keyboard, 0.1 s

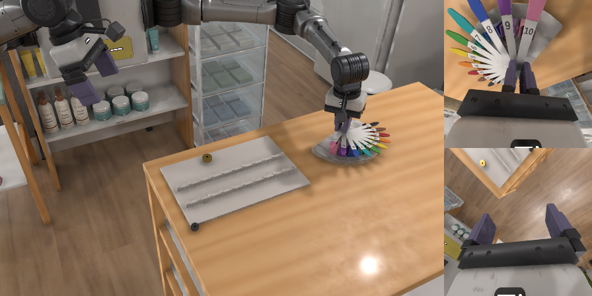R -242 432 725, 34 94 -2, -14 3 -99, 94. L 329 695 941, 8 100 -1, -87 7 49, 11. Base. Camera 768, 0 64 77, 100 0 0

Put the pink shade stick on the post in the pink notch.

L> i1 x11
